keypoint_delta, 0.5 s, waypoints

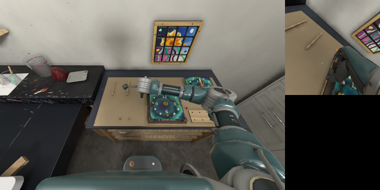R -8 553 419, 0 100 -1, -2 1 100, 19, tips 16 22 106, 17 68 107, 6 44 73, -10 40 65, -21 39 59. Base. Head 0 54. Camera 1442, 0 81 59, 100 0 0

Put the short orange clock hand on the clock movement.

R562512619498501507497500498t501504500i500502501m500499502r500500501l500500501 B500500500 E500500
